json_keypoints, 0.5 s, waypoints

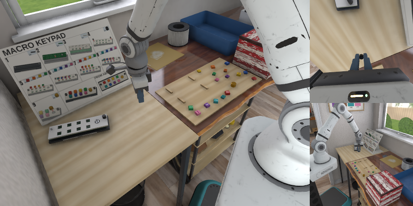R 535 -77 72, 1 -1 -100, 71 -70 1, 13. Base. Camera 202 366 577, 37 -61 -70, -87 -49 -4
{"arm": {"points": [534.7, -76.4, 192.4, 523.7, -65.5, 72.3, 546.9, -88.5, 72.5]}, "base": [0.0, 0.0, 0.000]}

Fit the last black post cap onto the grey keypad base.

{"arm": {"points": [669.7, 72.7, 193.3, 663.8, 79.7, 73.3, 678.0, 65.6, 73.4]}, "base": [0.1, 0.0, 0.000]}
